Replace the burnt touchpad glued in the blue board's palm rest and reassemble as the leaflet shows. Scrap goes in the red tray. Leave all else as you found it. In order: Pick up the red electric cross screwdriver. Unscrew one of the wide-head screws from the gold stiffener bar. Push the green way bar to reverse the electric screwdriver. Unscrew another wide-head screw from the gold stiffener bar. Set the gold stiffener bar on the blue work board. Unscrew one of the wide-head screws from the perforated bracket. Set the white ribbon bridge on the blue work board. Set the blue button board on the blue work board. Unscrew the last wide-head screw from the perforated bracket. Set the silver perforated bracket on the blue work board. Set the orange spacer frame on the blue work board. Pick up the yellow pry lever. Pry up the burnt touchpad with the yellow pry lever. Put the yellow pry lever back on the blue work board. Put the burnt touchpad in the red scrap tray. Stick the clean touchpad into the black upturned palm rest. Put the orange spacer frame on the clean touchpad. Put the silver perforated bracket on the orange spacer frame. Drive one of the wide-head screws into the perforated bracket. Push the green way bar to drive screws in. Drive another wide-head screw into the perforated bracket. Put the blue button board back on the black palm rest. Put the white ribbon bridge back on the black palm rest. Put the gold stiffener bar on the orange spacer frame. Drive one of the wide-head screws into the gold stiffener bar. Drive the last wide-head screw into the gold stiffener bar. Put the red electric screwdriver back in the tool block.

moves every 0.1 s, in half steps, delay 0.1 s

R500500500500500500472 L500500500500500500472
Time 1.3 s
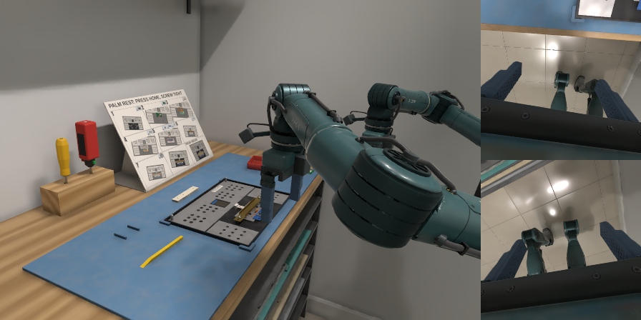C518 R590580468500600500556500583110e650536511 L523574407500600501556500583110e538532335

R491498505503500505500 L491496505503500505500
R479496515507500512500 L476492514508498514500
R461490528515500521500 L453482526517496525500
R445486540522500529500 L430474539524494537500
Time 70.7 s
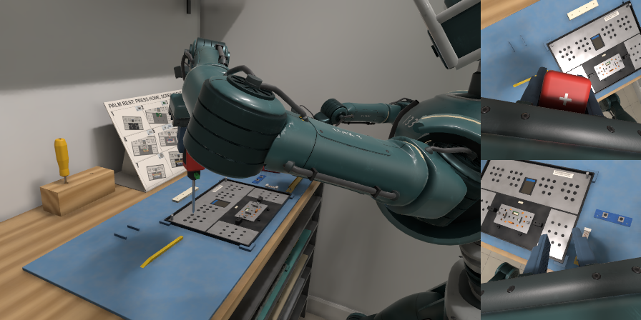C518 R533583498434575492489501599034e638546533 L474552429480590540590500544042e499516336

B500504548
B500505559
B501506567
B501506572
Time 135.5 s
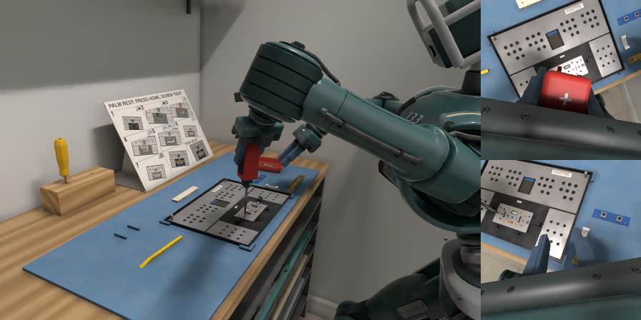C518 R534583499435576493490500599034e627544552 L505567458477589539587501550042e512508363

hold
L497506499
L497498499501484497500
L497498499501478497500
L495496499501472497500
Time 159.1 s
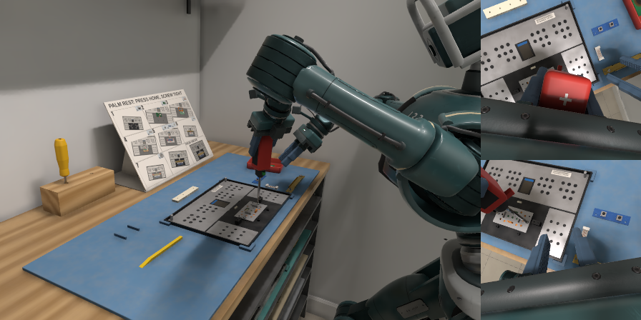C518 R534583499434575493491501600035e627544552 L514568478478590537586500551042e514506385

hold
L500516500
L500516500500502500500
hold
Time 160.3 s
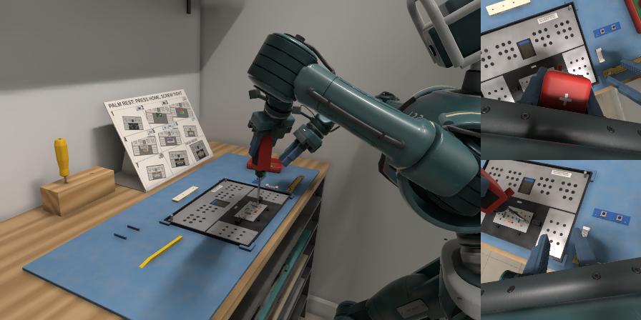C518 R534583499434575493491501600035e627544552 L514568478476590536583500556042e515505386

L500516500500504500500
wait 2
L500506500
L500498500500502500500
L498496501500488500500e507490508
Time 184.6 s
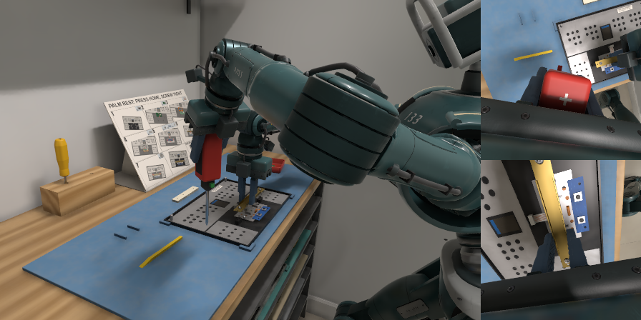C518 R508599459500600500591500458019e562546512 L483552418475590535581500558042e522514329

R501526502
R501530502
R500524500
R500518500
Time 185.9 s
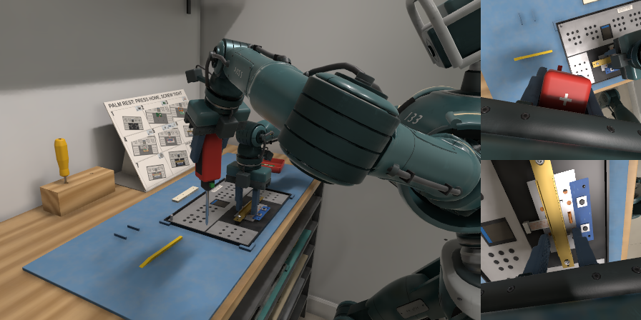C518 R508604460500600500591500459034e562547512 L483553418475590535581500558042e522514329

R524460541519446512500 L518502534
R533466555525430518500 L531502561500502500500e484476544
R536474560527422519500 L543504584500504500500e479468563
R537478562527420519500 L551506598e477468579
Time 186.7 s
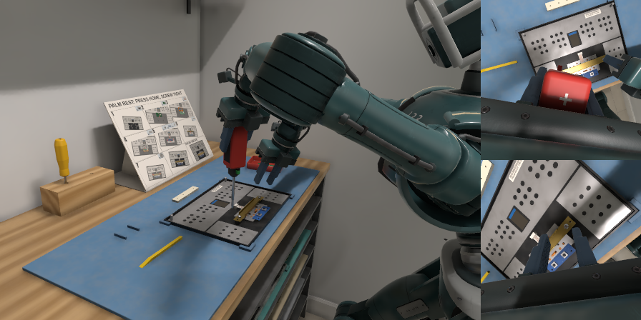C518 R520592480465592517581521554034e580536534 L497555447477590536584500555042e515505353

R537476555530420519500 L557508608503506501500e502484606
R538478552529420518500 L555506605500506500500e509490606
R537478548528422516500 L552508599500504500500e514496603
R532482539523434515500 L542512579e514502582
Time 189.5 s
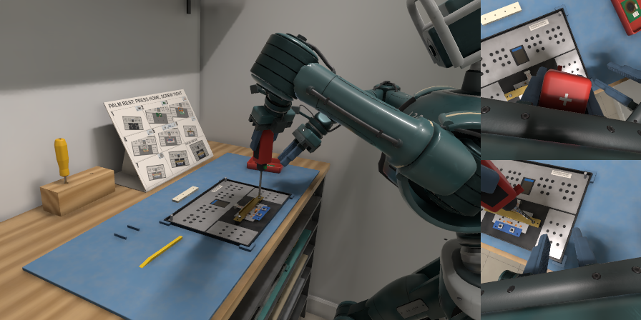C518 R534583499435576494490500600034e626535552 L515565483478590537586500551042e516505390

hold
hold
L500516500
hold
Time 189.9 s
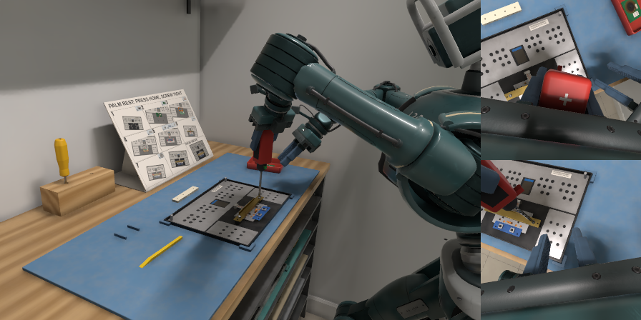C518 R534583499435576494490500600034e626535552 L515565483478590537586500551042e516505390

hold
hold
hold
hold
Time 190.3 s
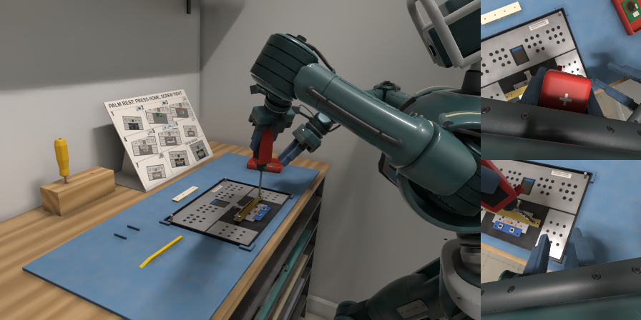C518 R534583499435576494490500600034e626535552 L515565483478590537586499551042e516505390

L500516500
hold
hold
hold
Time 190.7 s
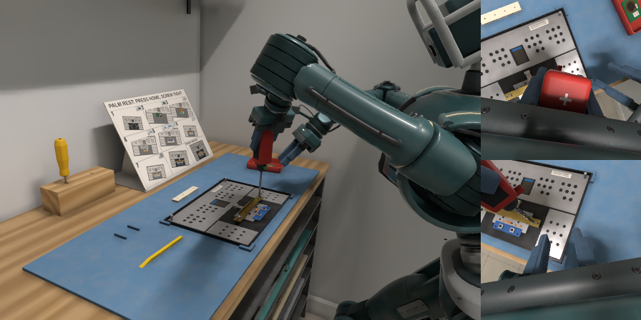C518 R534583499435576494490500600034e626535552 L515565483478590537586499551042e516505390

hold
hold
hold
hold
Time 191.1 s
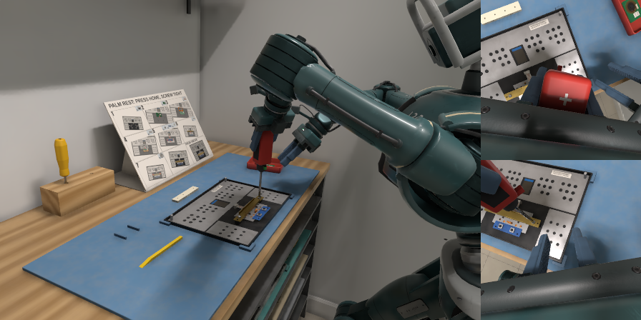C518 R534583499435576494490500600034e626535552 L515566483478590537586499551042e516505390

hold
hold
hold
L503514501
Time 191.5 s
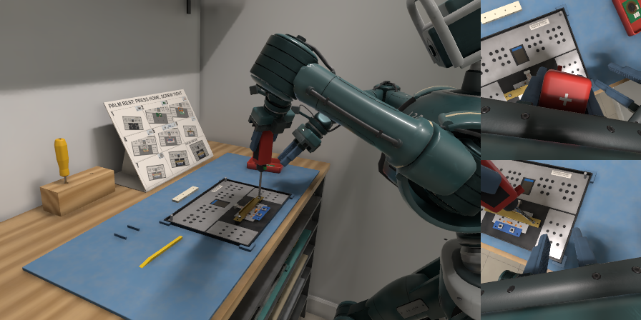C518 R534583499435576494490500600034e626535552 L515566483478590537585499552042e516505390

hold
hold
hold
L502506499
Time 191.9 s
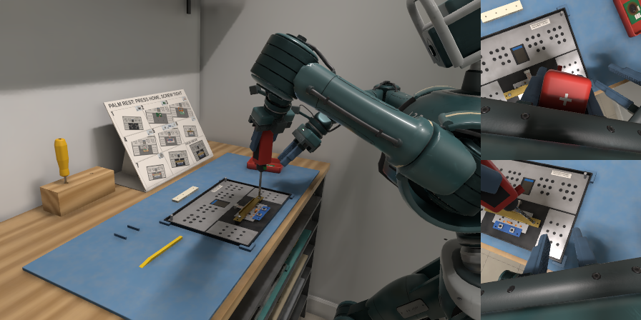C518 R534583499435576494490500600034e626535552 L515566483478590537585499553042e516505391

L502498499498504501500
L502496499498490501500
L499496498498476501500
L499492498498480501500
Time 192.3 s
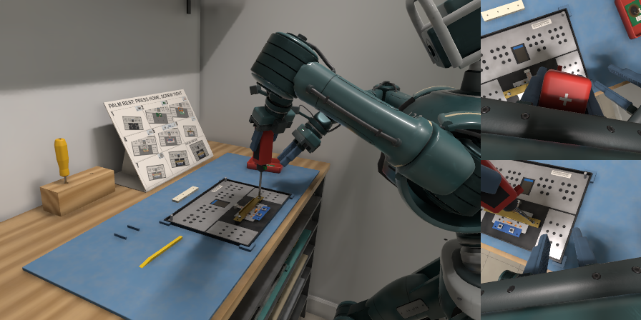C518 R534583499435576494490500600034e626535552 L515566483475590535580500560042e517504392

L499490498
L499492498500498500500
hold
hold
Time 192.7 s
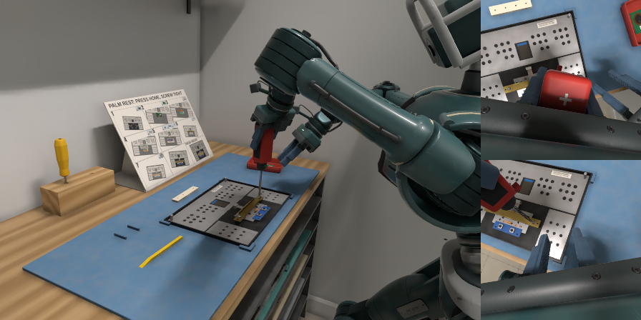C518 R534583499435576494490500600034e626535552 L515565483473590533578500563042e518503392

L500480496500508500500e500492488
L494464485500514500500e497488472
L479468452502514499500e487494438
L463484417500510500500e478502408
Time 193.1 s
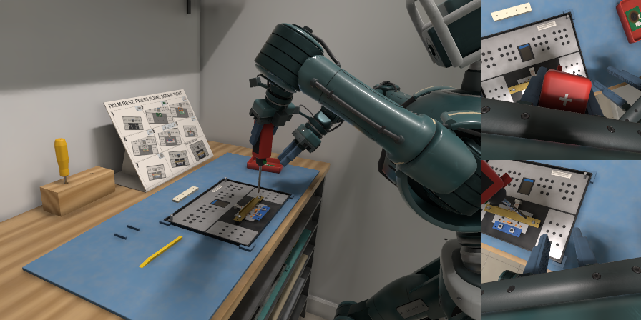C518 R534583499435576493490500600034e626534552 L514560481475590535582500557042e518501390

L450492395500508500500e479510387
L448494393499508498500e486514385
L459502411499506498500e492518405
L470510434500504500500e497518432
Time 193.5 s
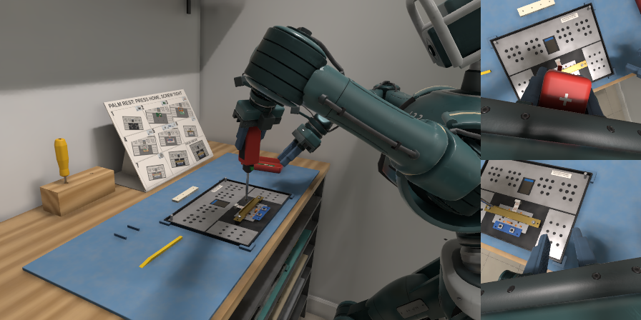C518 R534583499435576493490500600034e626534552 L503559457478590537586499552042e514504363

L483516464
L495516487
L500510500
L501504502
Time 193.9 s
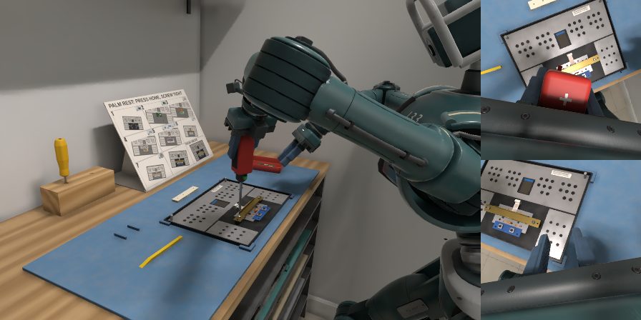C518 R534583499435576493490500600034e626534552 L501562453478590537586500551042e513507358

hold
hold
L502506499
L502512499498502501500
L502514499
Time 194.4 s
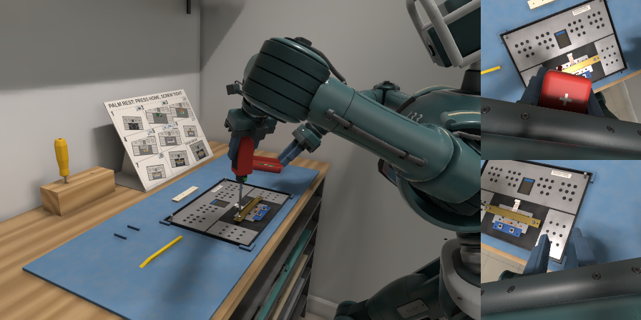C518 R534583499435576494490500600034e626534552 L501563453478590537586500551042e513507358

L502514499
L502516499
L501516497
L499518498
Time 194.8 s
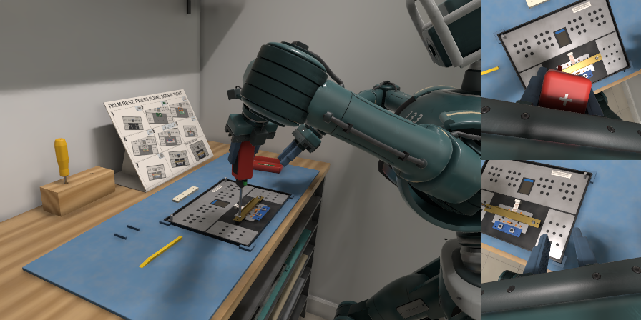C518 R534583499435576494490500600034e626534552 L501565453478590537587500550042e512508358

L499518498
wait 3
L499516498
hold
hold
L499516498499496498500
hold
L497518499
hold
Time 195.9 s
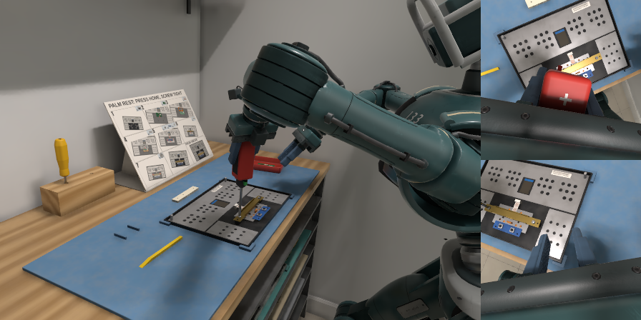C518 R534583499435576494490500600034e626534552 L501565453478590538587501549042e512508358

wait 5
L499520498
hold
hold
hold
hold
L497520499
hold
hold
L497510499
L497500499499496498500
L499498498499506498500
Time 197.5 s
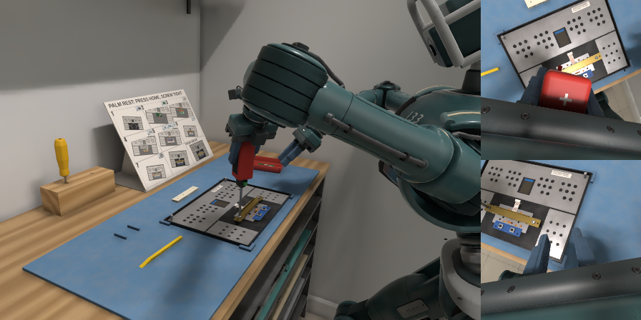C518 R534583499435576494490500600034e626534552 L501565453478590538587501549042e512508358

L500496500499514498500
L500494500499512498500
L502490499e504490500
Le504490500
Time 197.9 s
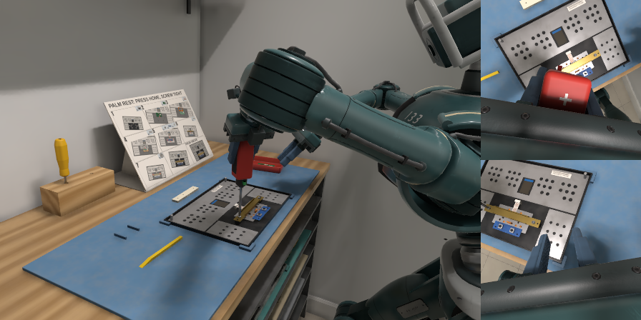C518 R534583499435576494490500600034e626534552 L501565453482590539591500542042e512510357

hold
L500498500
hold
L500498500500502500500
L500498500501506502500
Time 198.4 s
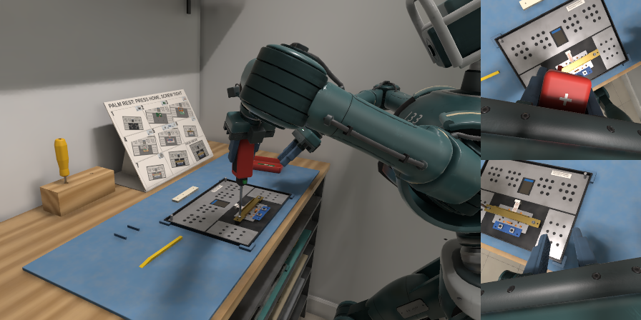C518 R534583499435576494490500600034e626534552 L501564453482590539591500542042e513509357

L500500500501510502500
L501504502501510502500
L501510502502508499500
L500514500
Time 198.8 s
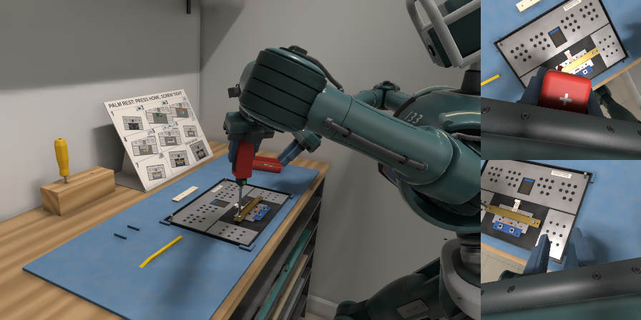C518 R534583499435576494490500600034e626534552 L501565453484590540593501536042e512510356

L500516500
L500516500
hold
L498516501500500500500
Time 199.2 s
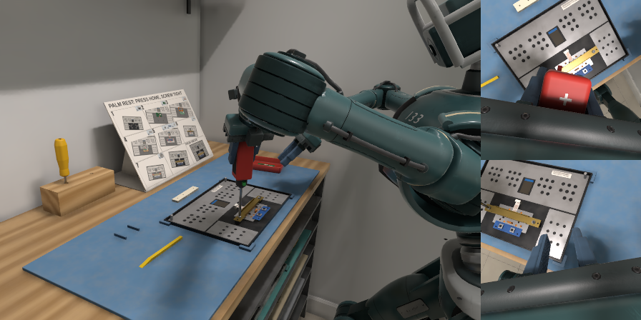C518 R534583499435576494490500600034e626534552 L501565453485590541594500535042e512511356

hold
hold
hold
hold
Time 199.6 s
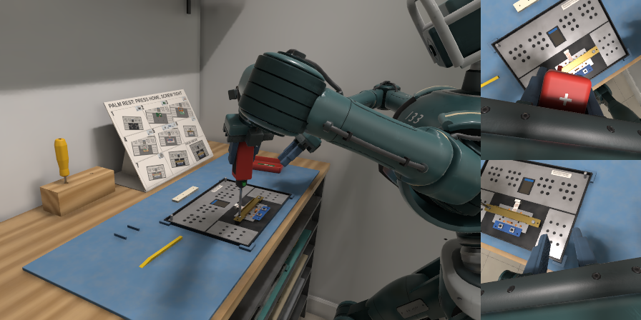C518 R534583499435576494490500600034e626535552 L501565453485590541594500535042e512511356

hold
hold
hold
hold
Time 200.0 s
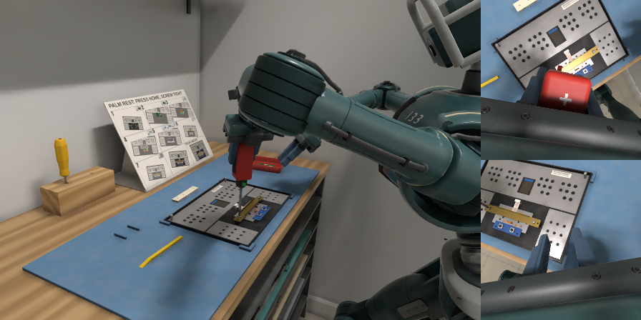C518 R534583499435576494490500600034e626535552 L501566453485590541594500535042e512511356

hold
hold
L498516501
hold
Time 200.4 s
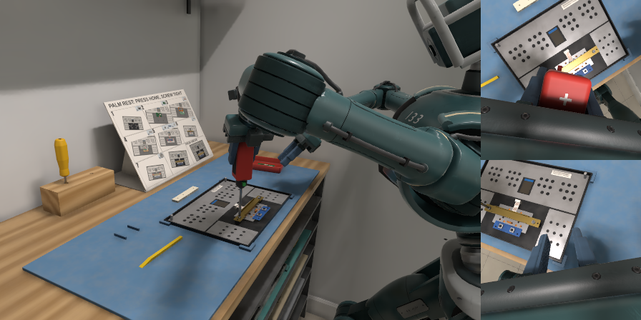C518 R534583499435576494490500600034e626535552 L501566453485590541594500535042e512511356

hold
hold
hold
hold
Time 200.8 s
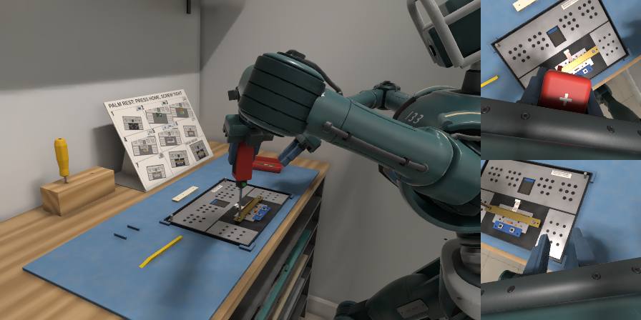C518 R534583499435576494490500600034e626535552 L501566453485590540594500535042e512511356

hold
L500516500
hold
L498516501
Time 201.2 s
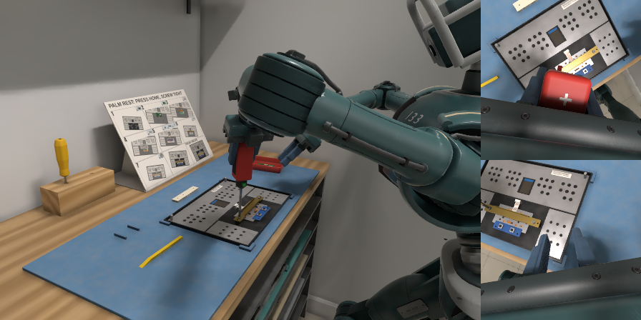C518 R534583499435576494490500600034e626535552 L501566453484590541594500535042e512511356

hold
hold
hold
hold
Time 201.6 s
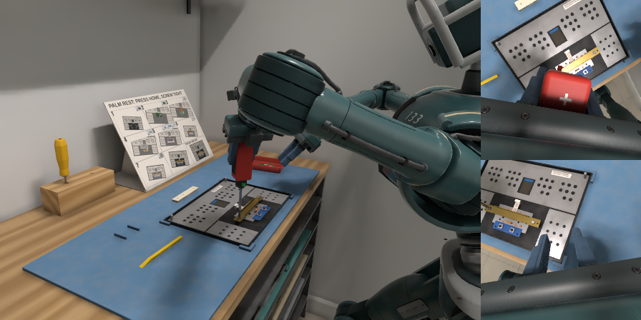C518 R534583499435576494490500600034e626535552 L501566453484590540593500538042e512511357

L501508502
L501500502501504502500
L500498500501488502500
L497496499501474502500
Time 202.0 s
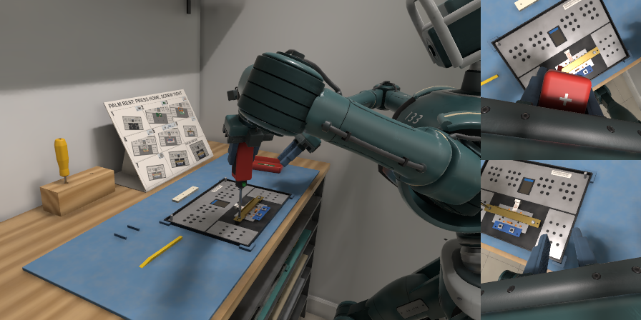C518 R534583499435576494490500600034e626535552 L501566453484590540592500538042e512511357

L497492499501478502500
L498490501
L500492500
Le503492501
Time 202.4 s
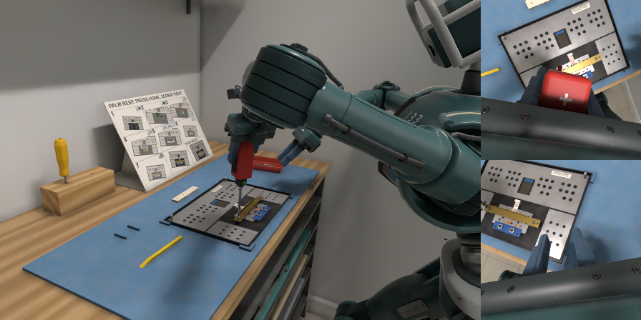C518 R534583499435576494490500600034e626535552 L501565453478590538587500549042e512509358

hold
hold
L503482501500506500500
L503462501500512500500
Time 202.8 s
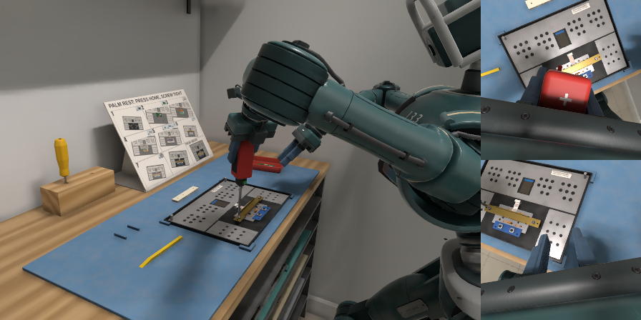C518 R534583499435576494490500600034e626534552 L501564453479590538588500548042e513508358

L500448500500512500500
L500448500
L500458500500502500500
L500470500500502500500
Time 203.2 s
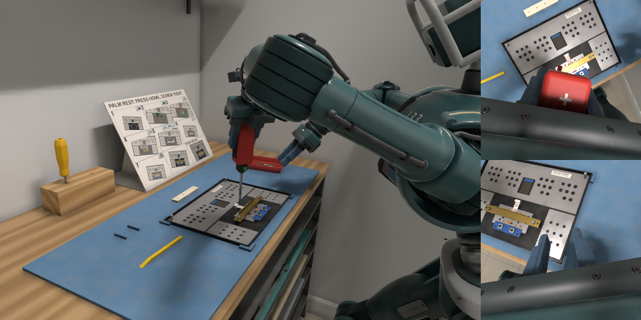C518 R534583499435576494490500600034e626534552 L501553453481590540591500542042e514505357

L500486500
hold
hold
hold
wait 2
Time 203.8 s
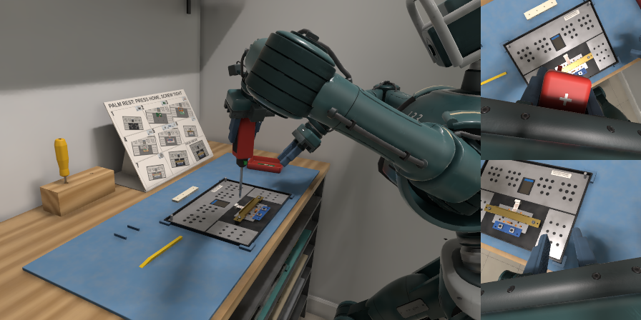C518 R534583499435576494490500600034e626534552 L501552453482590539591500542042e514505357

hold
L500500500
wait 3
B500501498
B500501492
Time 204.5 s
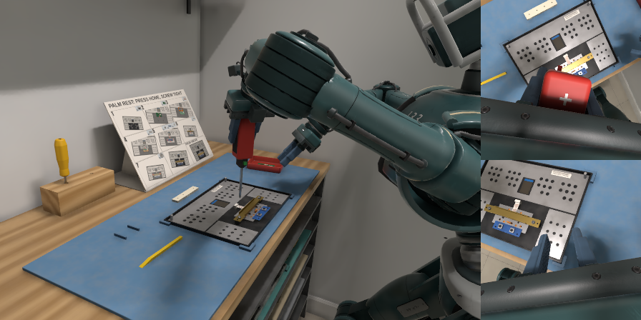C518 R534583499435576494490500600034e626534552 L501552453482590539591500542042e514505357

B500502484
B501503474
B501505465
B501506457
